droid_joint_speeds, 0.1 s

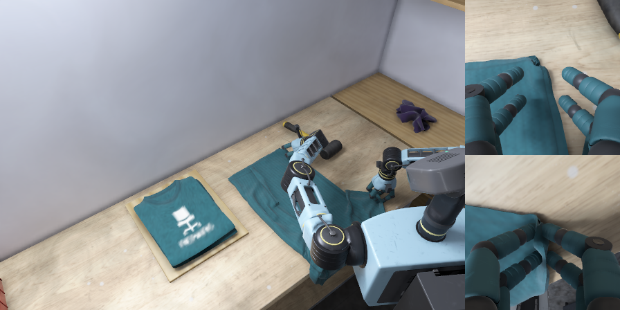R joints 92 33 -108 102 -92 74 -18, 449 -107 894, -1 -1 -100, -6 -100 1, 0, tips 18 -10 128, 19 6 127, -19 9 129, -19 -7 128. L joints 86 12 -108 46 -124 60 -13, 734 201 929, 59 33 -73, 44 -90 -6, 40, tips 19 28 131, 19 -28 131, -19 -27 132, -19 28 131. Torso joints 717. Base. Camera -402 488 2049, 71 -1 -71, -7 -100 -5

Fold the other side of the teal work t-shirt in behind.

[-0.01, -0.10, 0.01, 0.06, -0.02, 0.01, 0.16, 1.00, 0.000, 0.000, 0.000, 0.000, 0.000, 0.000, 0.000, 0.000, 0.000, 0.000, 0.000, 0.000, 0.06, 0.27, -0.04, 0.40, -0.08, 0.04, 0.15, 0.64, 0.000, 0.000, 0.000, 0.000, 0.000, 0.000, 0.000, 0.000, 0.000, 0.000, 0.000, 0.000, 0.000, 0.032, -0.049, 0.00]
